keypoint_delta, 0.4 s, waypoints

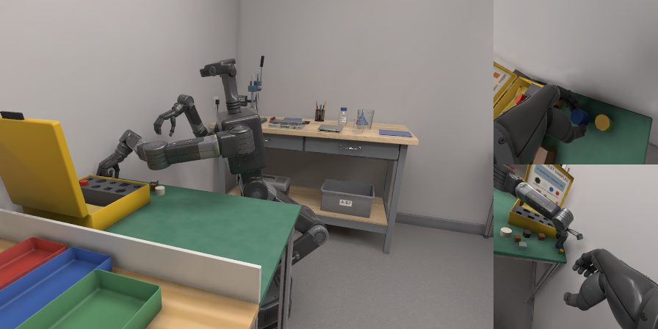R -432 325 1644, -14 96 -23, -72 -26 -64, 48, tips 15 15 124, 21 78 125, 4 79 125, -13 79 121, -27 81 109. L -631 499 1359, -4 100 1, 84 3 54, 33, tips 15 -22 124, 24 -70 125, 6 -70 126, -10 -40 66, -22 -39 59. Base. Camera 1307, 1 29 96, 100 -2 0

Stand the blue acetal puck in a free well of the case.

R500500500503501502497499496t500500500i500500500m500500500r500499500l500499501 L500500500484499489516501510t500497499i500503499m500504499r500500500l501500500 B500500500
